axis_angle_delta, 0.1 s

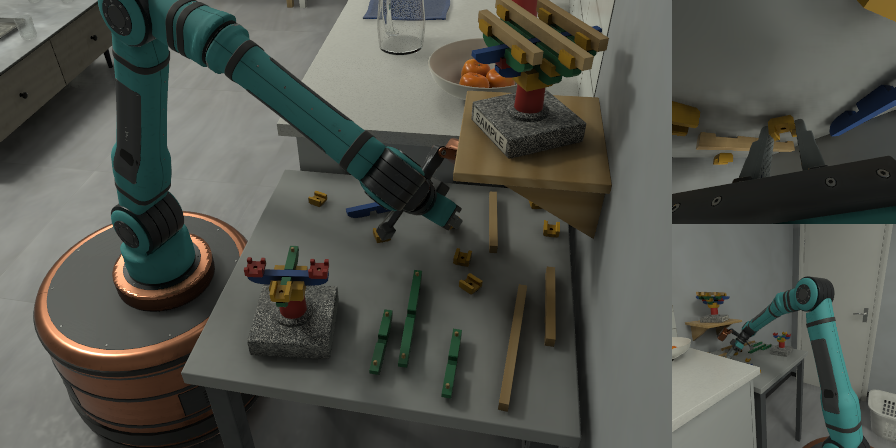R 789 -180 24, 43 50 -75, -76 65 0, 27. Base. Camera 762 -1138 805, -15 76 -64, 99 14 -7

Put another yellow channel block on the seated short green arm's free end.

position: -4.0 -1.8 1.0; rotation: 0.08 -0.58 0.81 1.8; gripper: 0.0
base: 0.0 0.0 0.0
